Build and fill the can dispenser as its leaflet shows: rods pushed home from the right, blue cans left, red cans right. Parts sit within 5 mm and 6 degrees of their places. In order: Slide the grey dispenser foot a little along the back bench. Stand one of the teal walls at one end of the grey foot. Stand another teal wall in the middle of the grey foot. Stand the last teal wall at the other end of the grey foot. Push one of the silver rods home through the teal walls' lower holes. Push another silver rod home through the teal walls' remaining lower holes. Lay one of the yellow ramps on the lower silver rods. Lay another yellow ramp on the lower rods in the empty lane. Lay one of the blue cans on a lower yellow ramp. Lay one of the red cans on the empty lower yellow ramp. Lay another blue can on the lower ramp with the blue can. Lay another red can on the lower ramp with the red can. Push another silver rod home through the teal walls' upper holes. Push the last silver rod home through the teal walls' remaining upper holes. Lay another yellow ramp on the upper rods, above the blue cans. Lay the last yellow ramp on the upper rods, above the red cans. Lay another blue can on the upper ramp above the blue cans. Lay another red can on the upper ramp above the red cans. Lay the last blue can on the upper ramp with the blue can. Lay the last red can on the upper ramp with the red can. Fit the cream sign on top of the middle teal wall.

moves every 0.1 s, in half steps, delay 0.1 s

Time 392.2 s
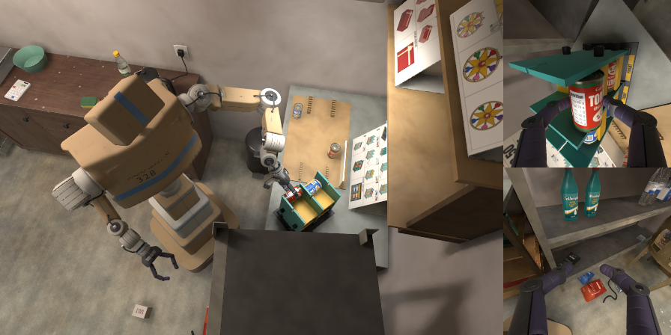C564 R404851293568552449443494418040t500471646i500528647e322798372 L540817373547580463453559566044t500530645i500469646e511756453

L519504467496500496500
L516506472494500495500
L513506479490500493500
L508506484488500492500
L507504486490500493500
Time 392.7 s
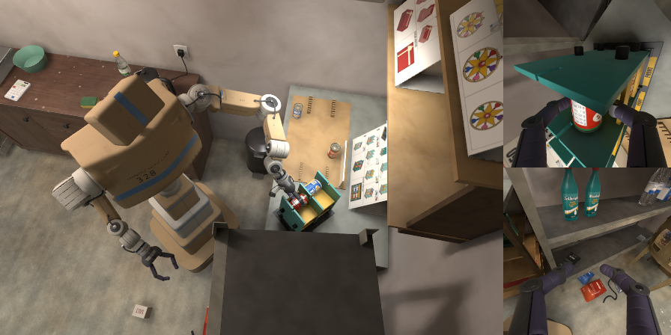C564 R404851293568552449443494418040t500471646i500528647e322798372 L546819365550577460454563563045t500530645i500469646e511759449

L507506486492500494500
L506504487492500494500
L504500493
hold
L496496500499502497500
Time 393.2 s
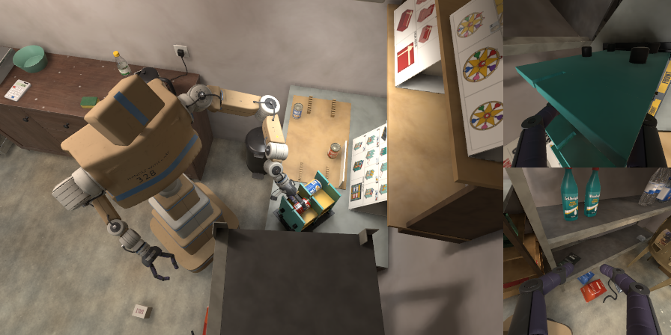C564 R404851293568552449443494418040t500471646i500528647e322798372 L548821361554571455457569558045t500530645i500469646e510761450

hold
hold
Lt500476492i500536487
Lt500492498i500513497
L497496501t500501500i500499500
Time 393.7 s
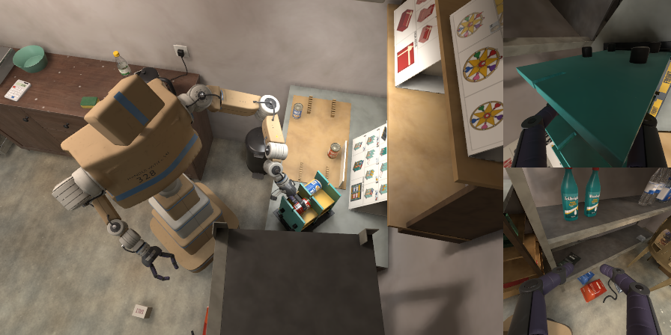C564 R404851293568552449443494418040t500471646i500528647e322798372 L548821361554571454458570558045t500530645i500469646e509761450

Lt500503500i500497500
Lt500504500i500495500
Lt500509500i500492500
Lt500510500i500494500
Lt500510500
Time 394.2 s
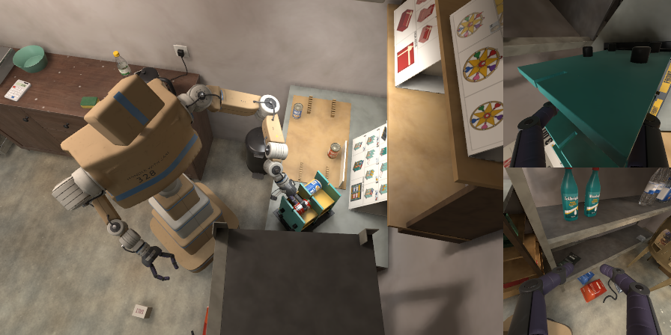C564 R404851293568552449443494418040t500471646i500528647e322798372 L548820361554571454458570558058t500536645i500462646e509761450

Lt500508500
hold
L494498504t500505501
L485482513t500504501
L472464524
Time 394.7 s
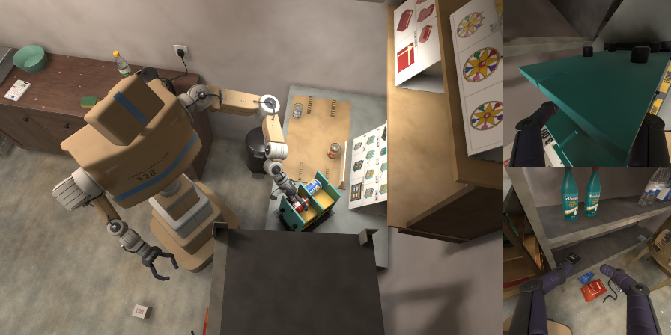C564 R404851293568552449443494418040t500471646i500528647e322798372 L548820362554571454458570558066t500543646i500460646e510761450

L462448539t500501500e504472531
L457442550t500498500e505464538
L452434556494502504500t500496500
L452424552487504507500
L456418525481510511500
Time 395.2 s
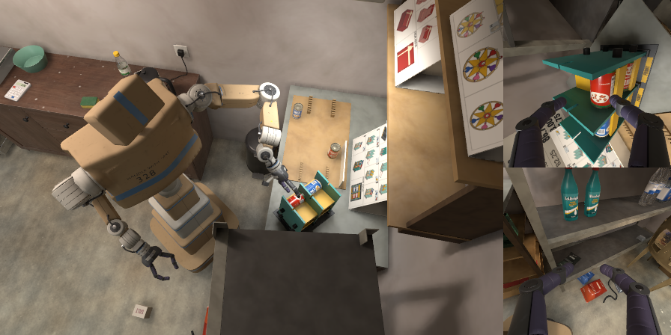C564 R404851293568552449443494418040t500471646i500528647e322798372 L538806373553570451458571556066t500542646i500460646e510754460

L465416494474514516500
L475420470470516519500
L483426458471516521500
L493434447472516524500
L502442438471518526500
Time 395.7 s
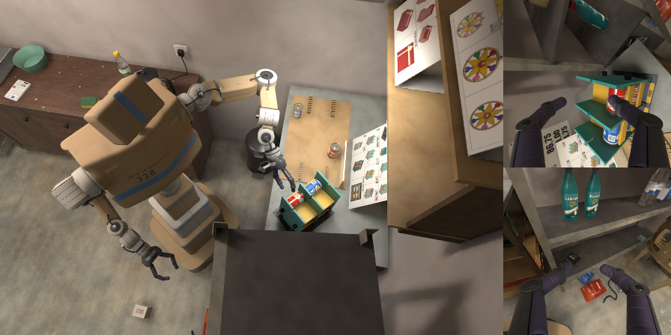C564 R404851293568552449443494418040t500471646i500528647e322798372 L531786369536563431452576544065t500541646i500460646e508746471

L514452431473516527500
L526460426477516529500
L538466423479514530500
L548474426478510531500
L555478436478506531500
